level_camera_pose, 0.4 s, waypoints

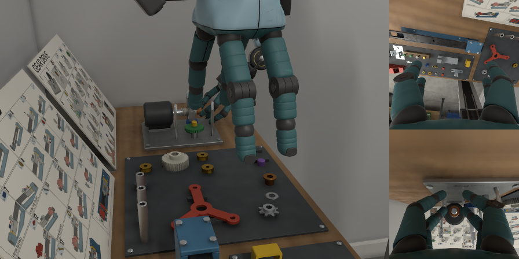R 30 392 1041, -70 71 -12, 17 0 -99, 27, tips 18 -21 131, 19 22 131, -19 22 132, -19 -21 132. L 36 130 338, 0 100 0, -31 0 95, 112, tips 19 66 131, 19 -66 131, -19 -66 131, -19 66 131. Base. Camera 1286, -1 39 92, 100 2 0
R507598510430571488517500401027t500500500i500500500m500500500r500500500 L509533334500600500469500595112t500500500i500500500m500500500r500500500 B500500500

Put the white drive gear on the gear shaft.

R510598510430571488516500401040t500488500i500511500m500512499r500488499 L509533335
